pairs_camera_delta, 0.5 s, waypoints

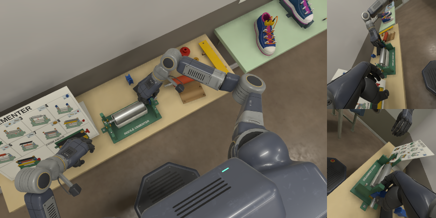R -59 -46 1029, -1 32 95, -83 53 -18, 17, tips 15 30 124, 21 63 125, 4 62 125, -12 57 122, -27 58 109. L -283 171 851, -3 32 95, -50 82 -29, 34, tips 15 -22 125, 21 -71 126, 4 -71 126, -12 -72 122, -27 -74 109. Base. Camera 1908, 2 -32 -95

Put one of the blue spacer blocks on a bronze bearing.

R: position x=+1 y=+0 z=+3 rotation rx=+0.0 ry=+0.1 rz=+0.0 grip=+8 thumb thumb_x=+0 thumb_y=-5 thumb_z=+0 index index_x=+0 index_y=+5 index_z=+0 middle middle_x=+0 middle_y=+5 middle_z=+0 ring ring_x=+0 ring_y=+5 ring_z=+0 little little_x=+0 little_y=+5 little_z=+0 | L: position x=+0 y=+0 z=+0 thumb thumb_x=+0 thumb_y=+0 thumb_z=+0 index index_x=+0 index_y=+0 index_z=+0 middle middle_x=+0 middle_y=+0 middle_z=+0 ring ring_x=+0 ring_y=+0 ring_z=+0 little little_x=+0 little_y=+0 little_z=+0 | base forward=+0 left=+0 turn_left=+0.0
